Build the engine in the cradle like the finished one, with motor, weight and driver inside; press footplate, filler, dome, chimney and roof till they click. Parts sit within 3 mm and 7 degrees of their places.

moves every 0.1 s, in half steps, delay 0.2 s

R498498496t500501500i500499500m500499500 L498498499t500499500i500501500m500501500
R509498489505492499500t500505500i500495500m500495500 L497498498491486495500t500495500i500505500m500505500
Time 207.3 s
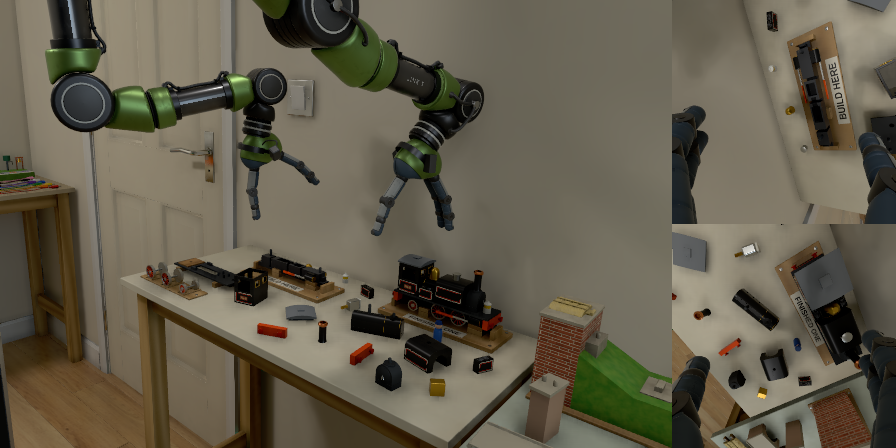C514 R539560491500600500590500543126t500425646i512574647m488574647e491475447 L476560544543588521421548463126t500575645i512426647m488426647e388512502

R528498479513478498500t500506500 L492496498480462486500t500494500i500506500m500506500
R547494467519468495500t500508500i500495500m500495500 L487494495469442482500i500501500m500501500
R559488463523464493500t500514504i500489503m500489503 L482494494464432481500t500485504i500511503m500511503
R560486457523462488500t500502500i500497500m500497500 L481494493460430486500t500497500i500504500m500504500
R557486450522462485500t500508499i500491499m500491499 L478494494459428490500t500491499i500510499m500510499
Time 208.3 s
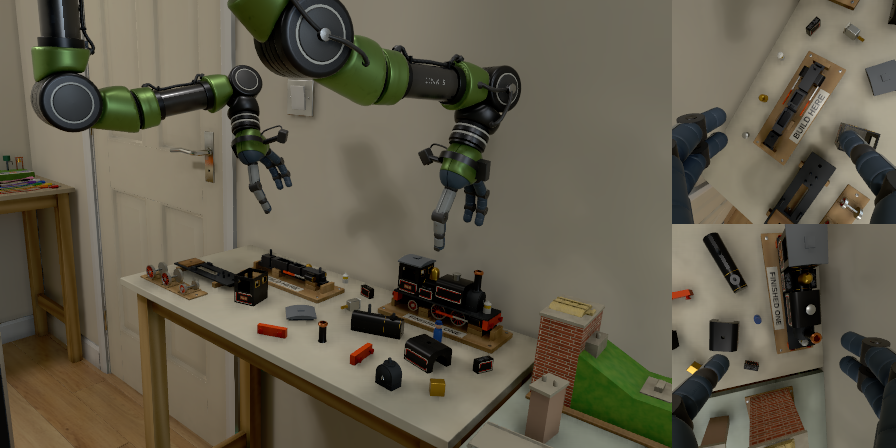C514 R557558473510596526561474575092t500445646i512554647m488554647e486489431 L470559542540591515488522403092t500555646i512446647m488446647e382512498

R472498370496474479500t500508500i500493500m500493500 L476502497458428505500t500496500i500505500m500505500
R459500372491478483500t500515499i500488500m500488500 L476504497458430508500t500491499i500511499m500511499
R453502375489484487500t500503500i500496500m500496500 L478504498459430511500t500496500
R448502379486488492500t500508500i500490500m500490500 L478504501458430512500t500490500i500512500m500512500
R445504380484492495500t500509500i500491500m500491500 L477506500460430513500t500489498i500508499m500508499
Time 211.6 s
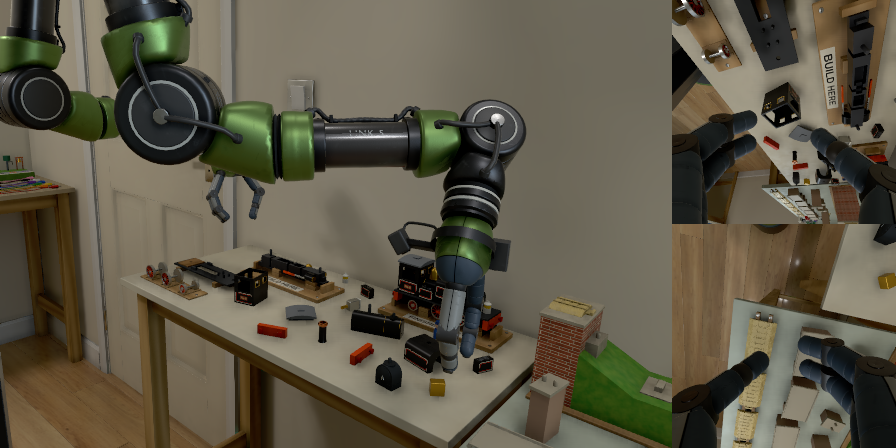C514 R537570391500600500539500592025t500478645i512520647m488520647e458509401 L450570541519591464589500546046t500532646i512469647m488469647e374510483

B505459568
B506459569
B506461565
B505466557
B503473545
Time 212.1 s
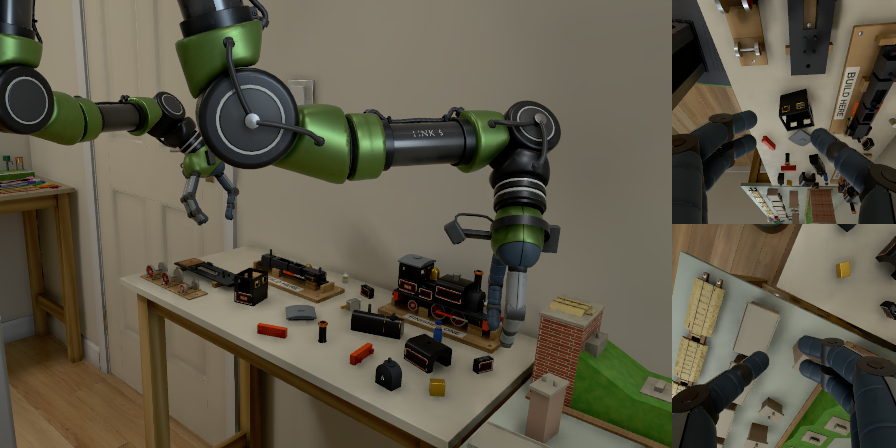C514 R560570411500600500514500599025t500478645i512520647m488520647e482509402 L437570534527591470574500567046t500532646i512469647m488469647e378510457

B502482530
B501492514
hold
hold
hold
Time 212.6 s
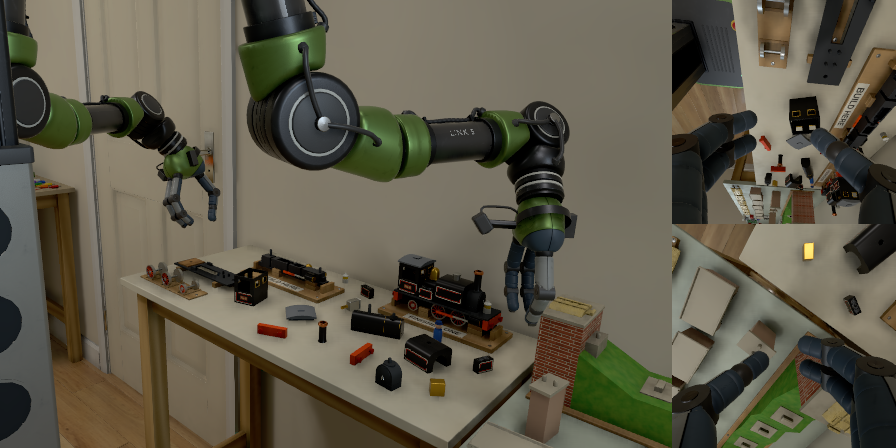C514 R568570423500600500502500600025t500478645i512520647m488520647e490509404 L432570530531591474565500576046t500532646i512469647m488469647e381510449

hold
hold
L497528492
L490560490
L482594486
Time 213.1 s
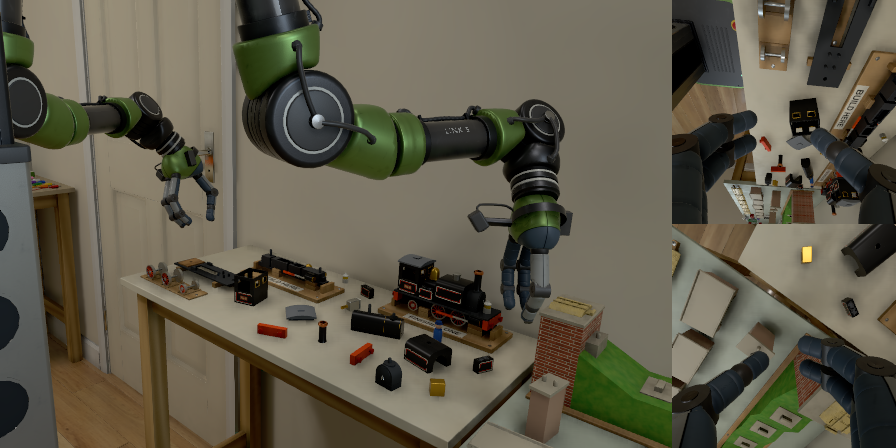C514 R568570424500600500502500600025t500478645i512520647m488520647e490509404 L431570531531591473565500576046t500532646i512469647m488469647e381510449

L477612485
L477612485
L479600485
L487564489
L493530493501500502500
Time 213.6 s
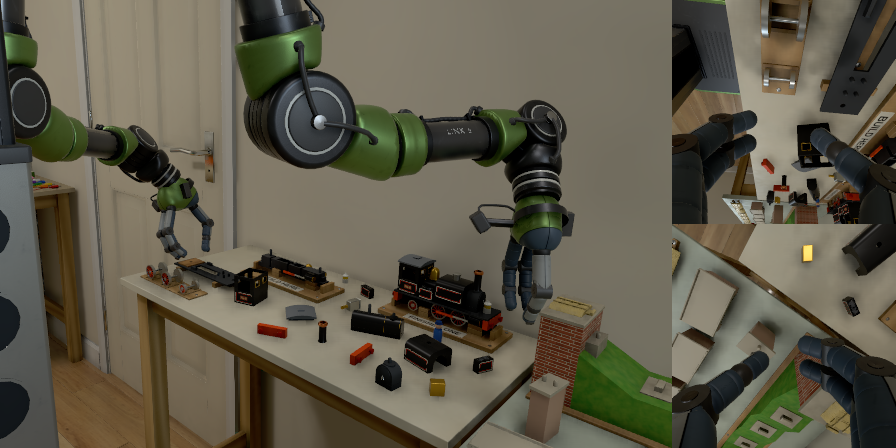C514 R568570424500600500502500600025t500478645i512520647m488520647e490509404 L428589528531591473565500576046t500532646i512469647m488469647e382510450

hold
hold
hold
hold
hold
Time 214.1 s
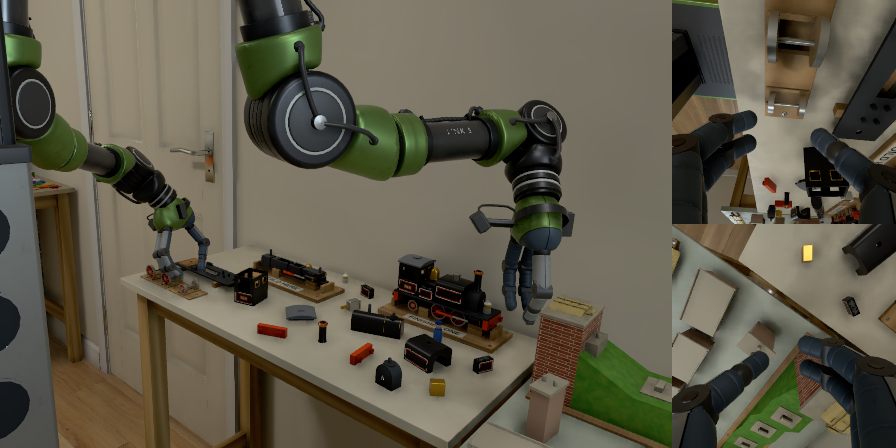C514 R568570424500600500502500600025t500478645i512520647m488520647e490509404 L427598527531591473565500576046t500532646i512469647m488469647e383511451

L500500500
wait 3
L495510504
L494522505502502499500
L494532505
L496536501500502500500
L497532500
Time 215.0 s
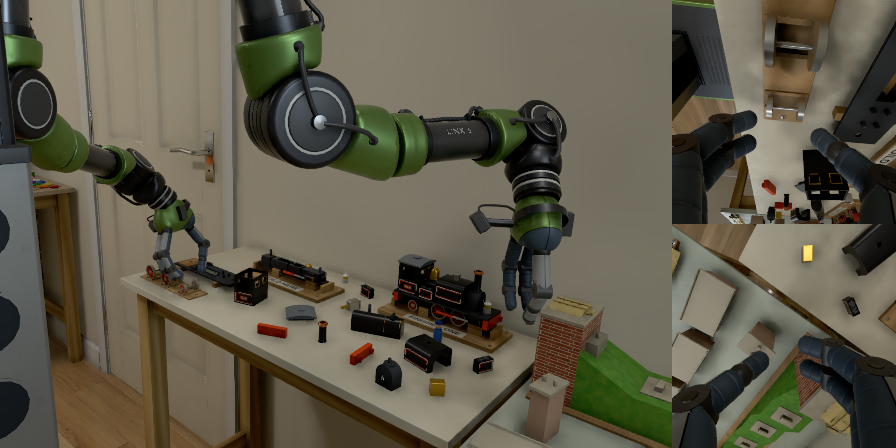C514 R568570424500600500502500600025t500478645i512520647m488520647e490509404 L426599527531591474566500575046t500532646i512469647m488469647e383511453

L499526498t500495500i500504500m500504500
L499518498i500505500m500505500
L499510498t500495500
Lt500495500i500505500m500505500
Lt500496500i500500501m500505500
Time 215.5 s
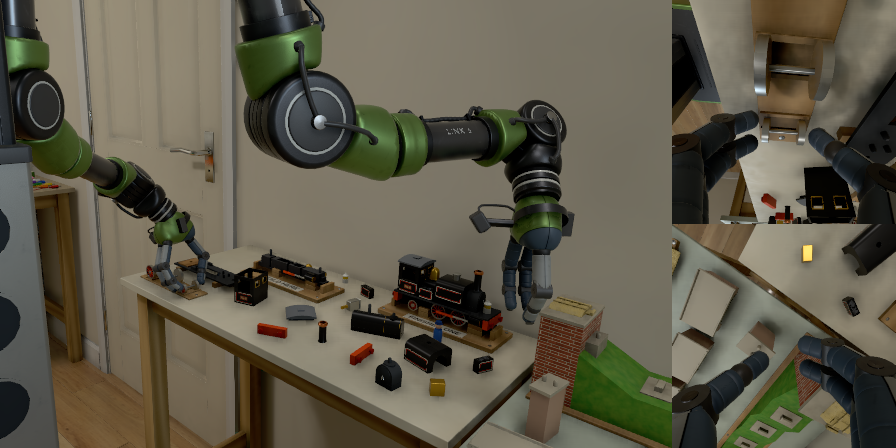C514 R568570424500600500502500600025t500478645i512520647m488520647e490509404 L426606528530591473566500575040t500529646i512471647m488471647e384511456

Lt500499500i500501500m500501500
Lt500496498i500504499m500502499
L499488498t500494498i500506498m500504499
L499472498t500493498m500505499
L499446498t500493498i500507498m500508498
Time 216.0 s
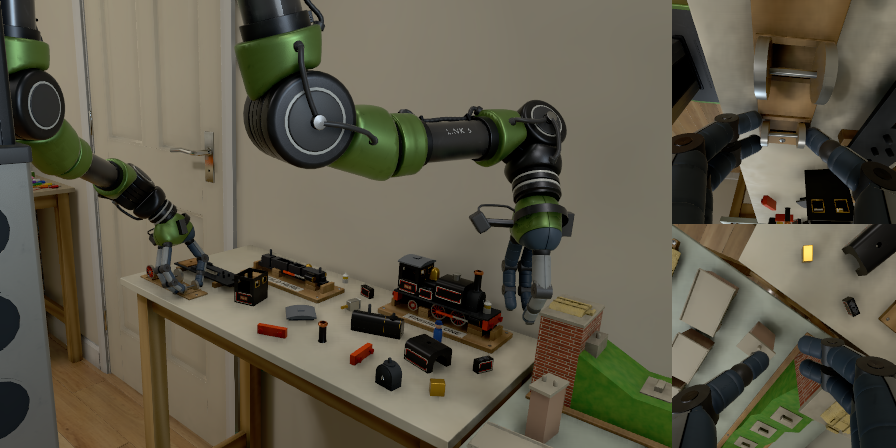C514 R568570424500600500502500600025t500478645i512520647m488520647e490509404 L426606528530591473566500575034t500525646i512473647m488474647e384511456

L499430498i500506499m500507498
L499442498
hold
Lm500506499
L498498501
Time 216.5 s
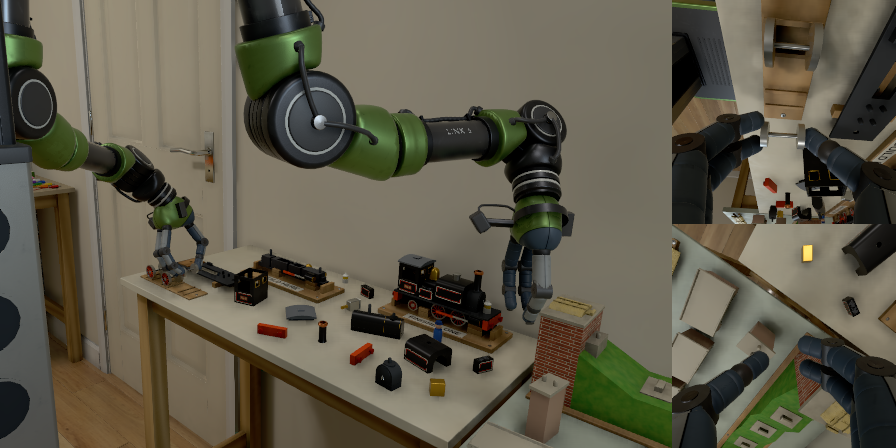C514 R568570424500600500502500600025t500478645i512520647m488520647e490509404 L426595527530592473566500575031t500524645i512475646m488475646e383511451

hold
L500492500
L509458506
L521420515
L537394527
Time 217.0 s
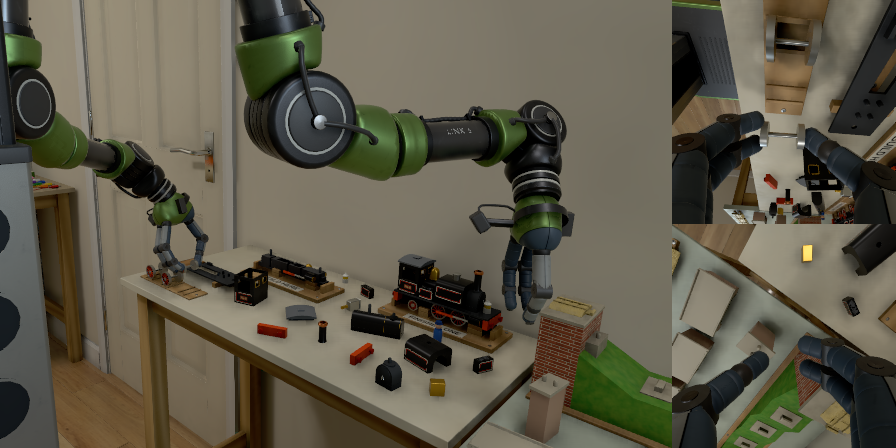C514 R568570424500600500502500600025t500478645i512520647m488520647e490509404 L426595528530591473566500575032t500524645i512475646m488475647e383511451

L551390537499502498500
L569402551
L583420564
L596450571500502500500
L602480577498504501500
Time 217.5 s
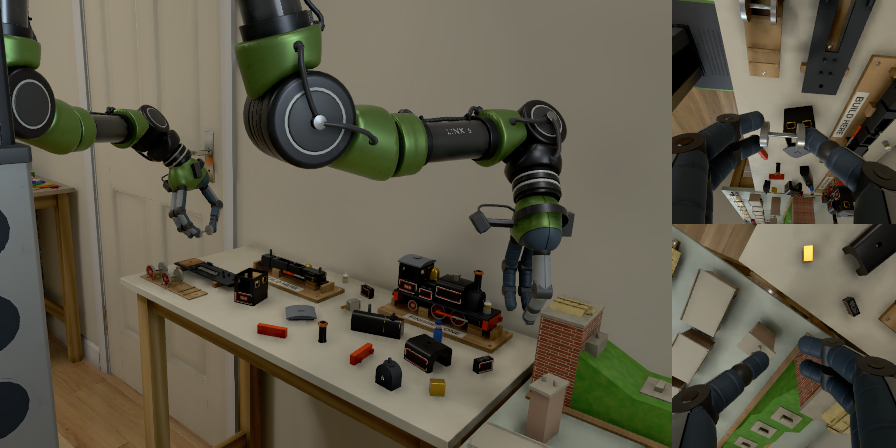C514 R568570423500600500502500600025t500478645i512520647m488520647e490509404 L435575534530591473567500574031t500524645i512475646m488475647e382511454

L603518574
L595548570i500506498m500507498
L582578559t500492498i500507498m500508498
L569596551502502499500t500491497i500508498m500509497
L550602538
